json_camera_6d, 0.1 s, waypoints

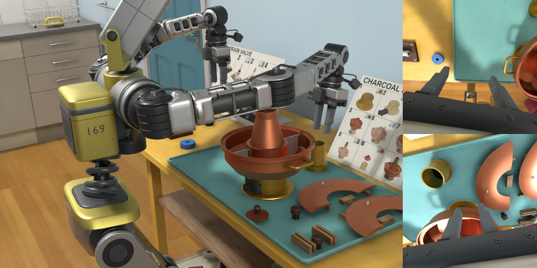R 348 -20 1511, -12 96 25, 51 28 -81, 32. L 56 -171 1700, 6 93 35, 33 31 -89, 79. Base. Camera 712, -6 -93 -35
{"right": {"position": [0.348, -0.020, 1.511], "rotation": [0.850, -0.034, 0.526, 0.513, 0.278, -0.812], "gripper": 0.032}, "left": {"position": [0.056, -0.171, 1.700], "rotation": [0.943, -0.168, 0.287, 0.327, 0.315, -0.891], "gripper": 0.079}, "base": [0.000, 0.000, 0.000]}

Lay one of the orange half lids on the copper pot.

{"right": {"position": [0.361, 0.064, 1.490], "rotation": [0.818, 0.111, 0.564, 0.521, 0.269, -0.810], "gripper": 0.032}, "left": {"position": [0.056, -0.171, 1.700], "rotation": [0.943, -0.168, 0.287, 0.327, 0.314, -0.891], "gripper": 0.079}, "base": [0.000, 0.000, 0.000]}
